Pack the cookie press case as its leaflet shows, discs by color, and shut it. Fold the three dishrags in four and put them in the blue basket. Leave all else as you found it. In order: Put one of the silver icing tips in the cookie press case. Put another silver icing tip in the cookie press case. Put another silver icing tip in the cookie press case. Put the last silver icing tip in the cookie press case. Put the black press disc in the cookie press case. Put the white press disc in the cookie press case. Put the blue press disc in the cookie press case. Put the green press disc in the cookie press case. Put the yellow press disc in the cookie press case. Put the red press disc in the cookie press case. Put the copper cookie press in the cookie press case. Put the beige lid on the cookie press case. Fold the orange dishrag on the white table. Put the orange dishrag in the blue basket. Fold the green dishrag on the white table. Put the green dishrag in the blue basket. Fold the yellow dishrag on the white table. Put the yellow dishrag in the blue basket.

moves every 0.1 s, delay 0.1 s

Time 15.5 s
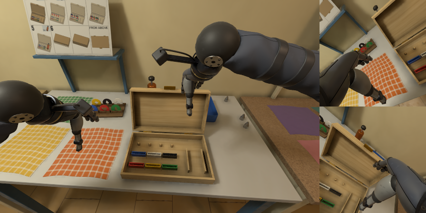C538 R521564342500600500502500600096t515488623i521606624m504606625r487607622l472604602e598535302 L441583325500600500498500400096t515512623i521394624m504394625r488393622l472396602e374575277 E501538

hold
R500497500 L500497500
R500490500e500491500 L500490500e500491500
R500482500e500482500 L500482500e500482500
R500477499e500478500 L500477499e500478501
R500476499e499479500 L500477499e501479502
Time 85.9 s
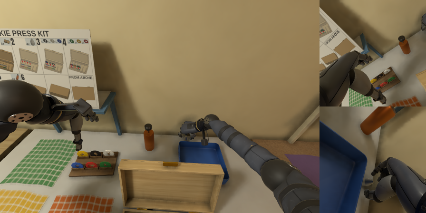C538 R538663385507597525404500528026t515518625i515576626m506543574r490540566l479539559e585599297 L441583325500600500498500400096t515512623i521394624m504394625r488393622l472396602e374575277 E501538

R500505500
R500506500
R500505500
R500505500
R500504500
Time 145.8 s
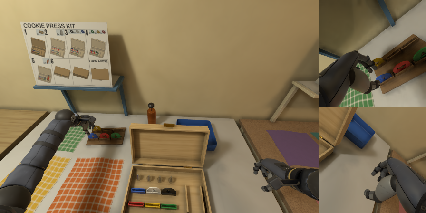C538 R594633311500600499502501600027t515518624i515576625m506544575r490540566l478539559e638550228 L398648385495600500504500400027t515474625i524432625m506432625r490460566l479461560e398607281 E501538

hold
hold
L500501499
L500503499
L500505500
L501507500500500501500
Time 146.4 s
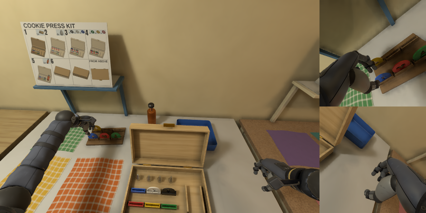C538 R594633311500600499502501600027t515518624i515576625m506544575r490540566l478539559e638550228 L398650385495600500504500400027t515474625i524432625m506432625r490460566l479461560e398607281 E501538

L501508500
L501509500
L501508500
L500507500
L500506500
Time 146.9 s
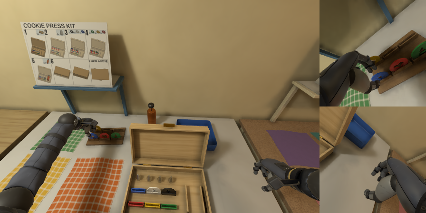C538 R594633311500600499502501600027t515518624i515576625m506544575r490540566l478539559e638550228 L398654385494600500504500400027t515474625i524432625m506432625r490460566l479461560e399608281 E501538

L500504499
hold
hold
hold
Lt500494499i500503500m500503500
Li500504500m500504500
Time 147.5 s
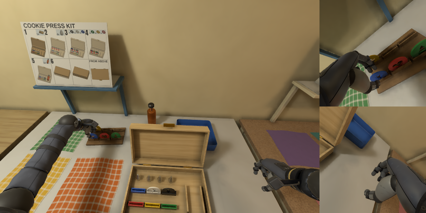C538 R594633311500600499502501600027t515518624i515576625m506544575r490540566l478539559e638550228 L398655384494600500504500400026t515473625i524433625m506432625r490460566l479461560e399609281 E501538

Lm500504500
L500500500t500497500i500504500m500504500
Li500504500m500504500
Lt500498500i500504500m500504500
Lt500497500i500504500m500504500
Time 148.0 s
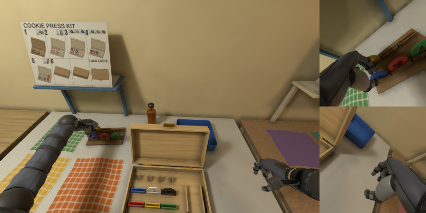C538 R594633311500600499502501600027t515518624i515576625m506544575r490540566l478539559e638550228 L398655384494600500504500400013t515467624i524439625m506439625r490460566l479461560e399609281 E501538

Lt500497500i500504500m500504500
Lt500497500i500504500m500504500
Lt500497500i500504500m500504500
Lt500496500i500505500m500504500
Li500505500m500504500
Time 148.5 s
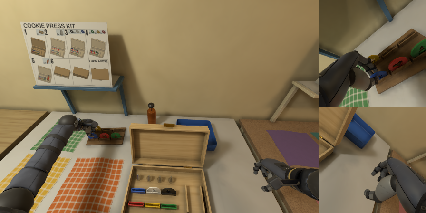C538 R594633310500600499502501600027t515518624i515576625m506544575r490540566l478539559e638550228 L398655384494600500504500400003t515463624i524445625m506445625r490460566l479461560e399609281 E501538

Lt500496500i500505500m500504500
Lt500496499i499501499m500501499
Lt501489496i499503498m500503498r500500498l500500498
Lt502483493i498506497m500506496r500500497
Li498508497l501500497
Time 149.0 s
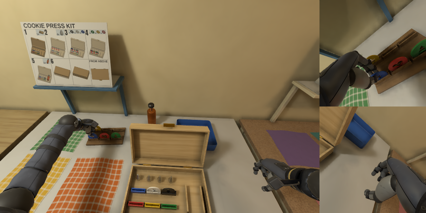C538 R594633310500600499502501600027t515518624i515576625m506544575r490540566l478539559e638550228 L398655384494600500504500400000t515460624i524446625m506446625r490460564l479461558e399609281 E501538

Li498509496m499508496r500500497
Lr500500497l501499497
Lr500500497
Li498508497r500500497l500500498
Lr500500497l500500498
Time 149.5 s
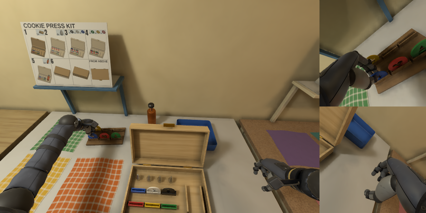C538 R594633310500600499502501600027t515518624i515576625m506544575r490540566l478539559e638550228 L398655384494600500504500400000t515460624i524447625m505447625r490460560l479460554e399609281 E501538

hold
hold
L500494500r500499498l500499498
L500488500
L500481500
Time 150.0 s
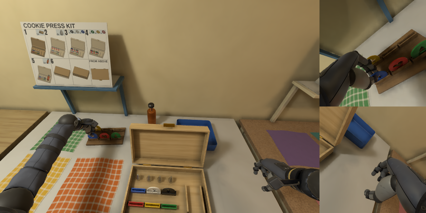C538 R594633310500600499502501600027t515518624i515576625m506544575r490540566l478539559e638550228 L398653384494600500504500400000t515460624i523447625m505447625r491459557l479459551e399608281 E501538

L500476499r499498499l500499499
L500470498
L502467495
L509472487
L515480479500501500500
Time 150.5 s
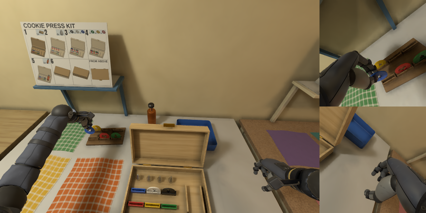C538 R594633310500600499502501600027t515518624i515576625m506544575r490540566l478539559e638550228 L400637382494600500504500400000t515460624i523447625m505447625r490458556l478458551e395606280 E501538

L520489474501502500500
L523496472501502499500
L523500472500502499500
L523500472500502500500
L524500472500502500500
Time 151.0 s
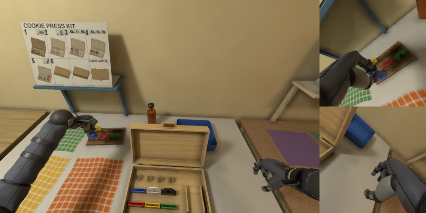C538 R594633311500600499502501600027t515518624i515576625m506544575r490540566l478539559e638550228 L411634368494600502500502400000t515460624i523447625m505447625r490458556l478458551e392609271 E501538

L524500472500502500500
L524500473501502500500
L524501473501502500500
L524501473500502499500e497504486
L525501473500502499500
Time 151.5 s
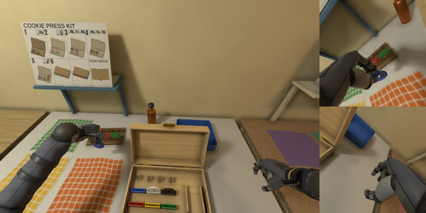C538 R593633311500600499502501600027t515518624i515576625m506544575r490540566l478539559e638550228 L426634352495600504497504400000t515460624i523447625m505447625r490458556l478458551e390614259 E501538

L526501474500503500500
L527501475500503500500
L527502476
L527502477500502500500
L528502477501502500500
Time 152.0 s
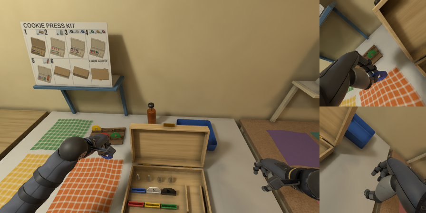C538 R593633311500600499502501600027t515518624i515576625m506544575r490540566l478539559e638550228 L441635338495600505492505400000t515460624i523447625m505447625r490458556l478458551e393618254 E501538

L529503477501502500500
L529503478
L529503479500502500500
L529502479501503500500
L529502478
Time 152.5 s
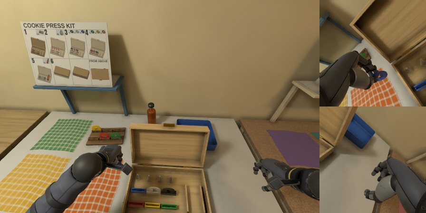C538 R594633311500600499502501600027t515518624i515576625m506544575r490540566l478539559e638550228 L455636327495600507489507401000t515460624i523447625m505447625r490458556l478458551e398623252 E501538

L529503478500502499500
L529504479500502499500
L529507479500502500500
L526510481501502500500
L517517487
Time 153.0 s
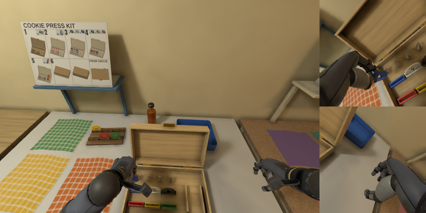C538 R593633310500600499502501600027t515518624i515576625m506544575r490540566l478539559e638550228 L473640314496599509485508401000t515460624i523447625m505447625r490458556l478458551e410630247 E501538

L508522493
L503519497
L500514500
L499508500
hold
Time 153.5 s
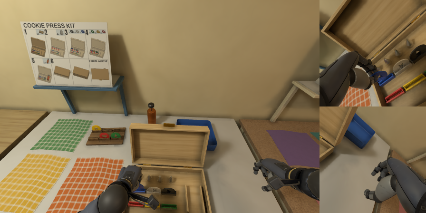C538 R594633310500600499502501600027t515518624i515576625m506544575r490540566l478539559e638550228 L475648312496600509485508402000t515460624i523447625m505447625r490458556l478458551e409630242 E501538

hold
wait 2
L500500501500499500500t501485495i498509497r500499500
L500501501500498500500
L500503500501497500500
L500504500501496500500
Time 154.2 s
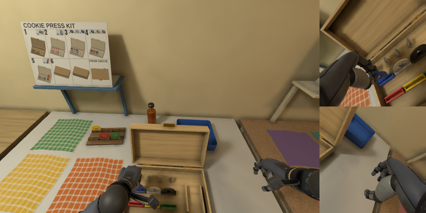C538 R594633310500600499502501600027t515518624i515576625m506544575r490540566l478539559e638550228 L475649313496599509487509401000t515460624i523447626m505447625r490457556l478458551e410631241 E501538

L500504500501495500500
L500505500500496500500
L500505500500498500500
L500505501
L500505500e498498501
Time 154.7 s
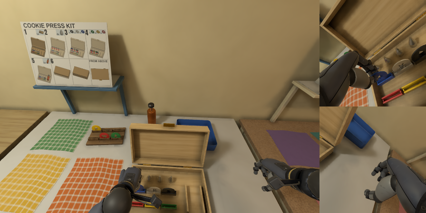C538 R593633310500600499502501600027t515518624i515576625m506544575r490540566l478539559e638550228 L475651313495599510493510401000t515460624i523448626m505447625r490457556l478458551e412631240 E501538

L500505500
L499506500
L500506500
L500505500
L500505500
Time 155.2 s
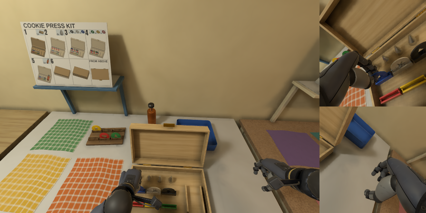C538 R594633311500600499502501600027t515518624i515576625m506544575r490540566l478539559e638550228 L475655313495599510493510401000t515460624i523448626m505447625r490457556l478458551e411631239 E501538

L500505500
L500503500
L500502500
hold
L500501499
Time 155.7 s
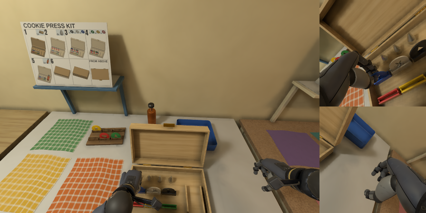C538 R594633311500600499502501600027t515518624i515576625m506544575r490540566l478539559e638550228 L475656313495599510493510401000t515460624i523448626m505447625r490457556l478458551e411631239 E501538

hold
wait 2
Lt501492497i499504498m500503498
Lt500501500i500501500m500501500
Lt500502500i500498500m500499500
Lt500503500i500497500m500497500
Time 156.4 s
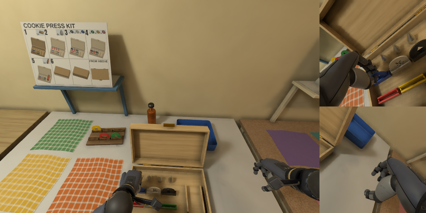C538 R593633311500600499502501600027t515518624i515576625m506544575r490540566l478539559e638550228 L475656313495599510493510401001t514462624i524447626m506446625r490457556l478458551e411631239 E501538

Lt500503500i500496500m500496500
Lt500507500i500491500m500492500r500501502l500501501
Lt500510500i500488500m500489500r500500504l501502505
Lr500501505l500501504
Lt501505500m501494500r500501503l501502504
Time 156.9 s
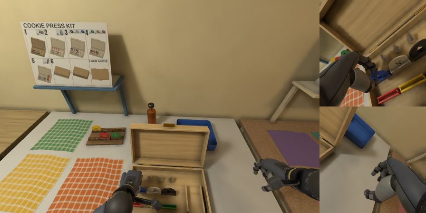C538 R593633311500600499502501600027t515518624i515576625m506544575r490540566l478539559e638550228 L475657313495599510493510401023t514472624i523434626m506435625r490458560l479460554e411631238 E501538

Lr500503504l500501504
Ll501501504
Lr500501503l500499503
Lr500500502l500500502
hold
Lr500500501
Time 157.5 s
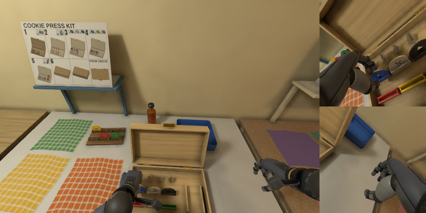C538 R594633311500600499502501600027t515518624i515576625m506544575r490540566l478539559e638550228 L475657313495599510493510401027t515474624i524432626m506432625r490460565l478461560e411631238 E501538

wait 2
L500494500
L500487500
L500478501
L497473502
L487472507499499500500
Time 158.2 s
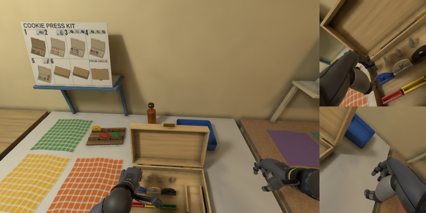C538 R593633311500600499502501600027t515518624i515576625m506544575r490540566l478539559e638550228 L474648313495599510493510401027t515474624i524432626m506432625r490460565l478461560e412631241 E501538

L477475513
L470481518498498501500
L466487520498498501500e479488514
L464490522498498500500
L465492524498498500500
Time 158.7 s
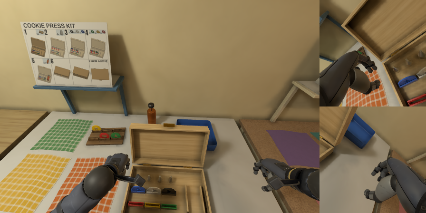C538 R593633310500600499502501600027t515518624i515576625m506544575r490540566l478539559e638550228 L458638323495600507496506400027t515474624i524432626m506432625r490460565l478461560e403626249 E501538

L467494525498498500500
L468495527498498500500
L468497529498497500500
L470498531499497500500
L473499532499497500500
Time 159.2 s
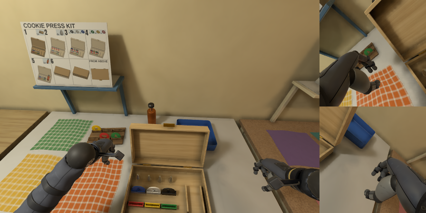C538 R594633311500600499502501600027t515518624i515576625m506544575r490540566l478539559e638550228 L440636338495600502501502400027t515474624i524432626m506432625r490460565l478461560e396620255 E501538

L477500535498497500500
L482501538
L487502540499499500500
L492502541
L496502541
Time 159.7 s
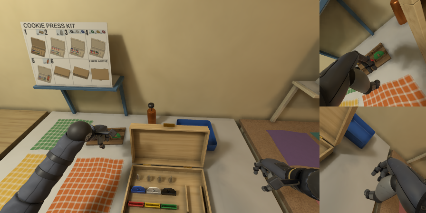C538 R594633310500600499502501600027t515518624i515576625m506544575r490540566l478539559e638550228 L431637359495600499504499400027t515474624i524432626m506432625r490460565l478461560e399617269 E501538

L500502542
L503502542
L505505541
L505509538
L503517528
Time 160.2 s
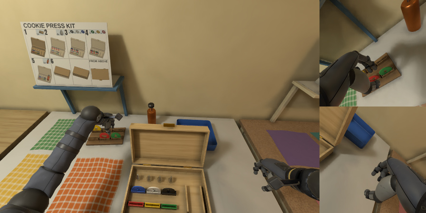C538 R593633310500600499502501600027t515518624i515576625m506544575r490540566l478539559e638550228 L432639382495600499504499400027t515474624i524432626m506432625r490460565l478461560e409612285 E501538

L502523515
L501522505
L500517501
L500509500
hold
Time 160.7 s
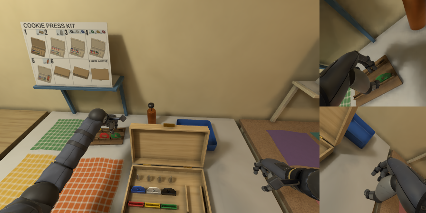C538 R594633311500600499502501600027t515518624i515576625m506544575r490540566l478539559e638550228 L432649386495600499504499400027t515474624i524432626m506432625r490460565l478461560e412613286 E501538

hold
hold
L500501499
L500503499
L500505500
L500506500501500500500
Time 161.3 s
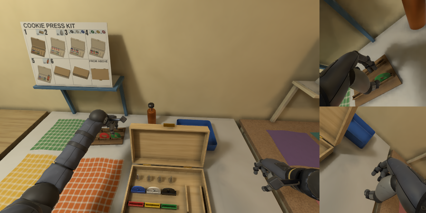C538 R594633311500600499502501600027t515518624i515576625m506544575r490540566l478539559e638550228 L432649386495600499504500400027t515474624i524432626m506432625r490460565l478461560e412613286 E501538

L500508499
L499509499
L500508500
L500507500
L500505500
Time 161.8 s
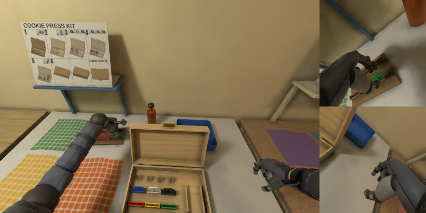C538 R594633311500600499502501600027t515518624i515576625m506544575r490540566l478539559e638550228 L432653386495600500504501400027t515474624i524432626m506432625r490460565l478461560e413614285 E501538

L500503500
L500502500
hold
hold
hold
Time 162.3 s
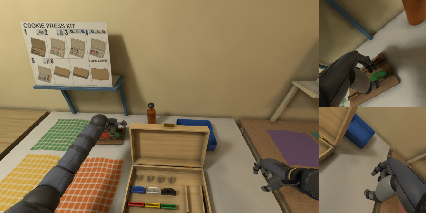C538 R594633310500600499502501600027t515518624i515576625m506544575r490540566l478539559e638550228 L432655386495600500504501400027t515474624i524432626m506432625r490460565l478461560e413615284 E501538

Lt500495500i500506500m500504501
hold
Li500506500m500505500
Lt500496500i500506500m500506500
Li500506500m500506500
Lt500496500i500506500m500505500
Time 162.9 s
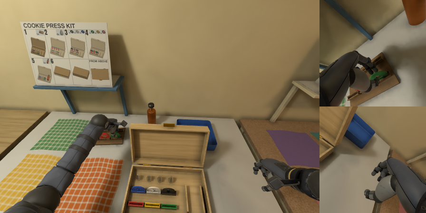C538 R594633310500600499502501600027t515518624i515576625m506544575r490540566l478539559e638550228 L432655386495600500504501400012t515467624i524442626m507440626r490460565l478461560e413615284 E501538

Lt500496500i500506499m500506499
Lt500496500i500506500m500506500
Lt500496500m500505500
Lt500496500m500504500
Lt500497499i499504499m500502499
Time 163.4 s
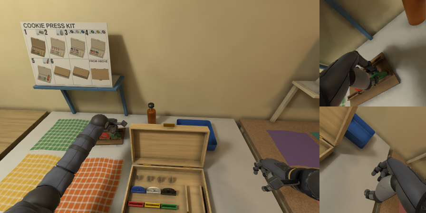C538 R594633311500600499502501600027t515518624i515576625m506544575r490540566l478539559e638550228 L432655386495600500504501400001t515463625i524448626m507447626r490460565l478461560e413615285 E501538

Lt501491497i498507498m499504498r500499499l501499498
Lt501485494i498509496m499506496r500500497
Lt502483493i498509496m499507496l501499497
Lt502482493i497510496m499508496r500500497
Lr500500497l501500498
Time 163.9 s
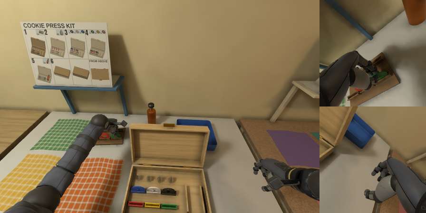C538 R594633310500600499502501600027t515518624i515576625m506544575r490540566l478539559e638550228 L432655386495600500504501400000t515462624i524449626m506448625r490460562l479460557e413615284 E501538

Lt501483494r500500497l500500498
Lt502483494r500500497l500500498
hold
Lr500499497l500499498
hold
hold
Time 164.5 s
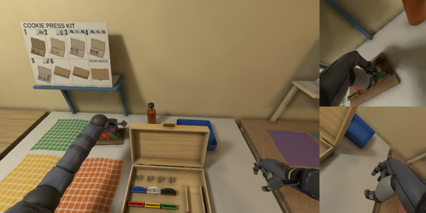C538 R594633310500600499502501600027t515518624i515576625m506544575r490540566l478539559e638550228 L432655386495600500504501400000t515462624i523449626m505449625r490459558l479460553e413615284 E501538

L500494500m500507497r499499499l500499498
L500487500
L500480500
L500475499t502483494m500507496r500498499
L500470497
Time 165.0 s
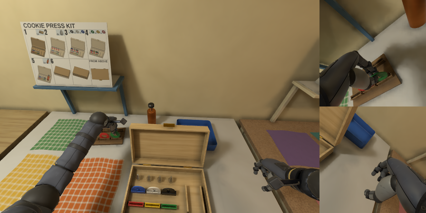C538 R594633310500600499502501600027t515518624i515576625m506544575r490540566l478539559e638550228 L432649386495600501504501400000t515462624i523449626m505448625r490458557l478458551e412613286 E501538

L500467493
L499472483
L499480473500501500500e482502485
L499490466501502500500
L499497463501502500500
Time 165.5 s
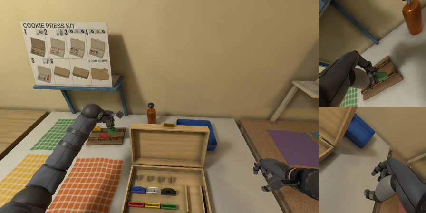C538 R593633310500600499502501600027t515518624i515576625m506544575r490540566l478539559e638550228 L432634377494600502503502400000t515462624i523449626m506449625r490457556l478458551e404613280 E501538

L499500462500502500500
L500500462500503500500
L502500463
L504501463500502500500
L506501463501502500500
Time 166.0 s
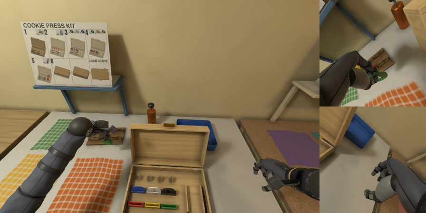C538 R594633311500600499502501600027t515518624i515576625m506544575r490540566l478539559e638550228 L433634356494600504499504400000t515462624i523449626m506449625r490457556l478458551e396617264 E501538

L508501464501502500500
L511501465500502500500
L514502466500502500500
L517502467500502500500
L520502468500502500500
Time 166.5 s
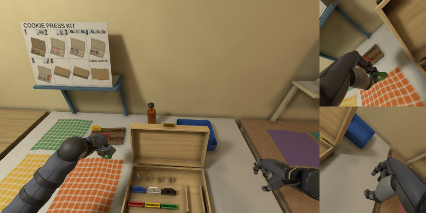C538 R594633311500600499502501600027t515518624i515576625m506544575r490540566l478539559e638550228 L439635337494600506495506400000t515462624i523449626m506449625r490457556l478458551e393619251 E501538

L522502470501501500500
L523503471501501500500
L525502473500502500500
L526502474500502500500
L527502476
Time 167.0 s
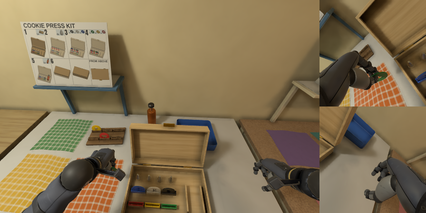C538 R594633311500600499502501600027t515518624i515576625m506544575r490540566l478539559e638550228 L452636321495600508492507401000t515462624i523449626m506449625r490457556l478458551e398624244 E501538

L529502477500501500500
L531502480
L532502482500501500500
L533501484
L534501486500501500500
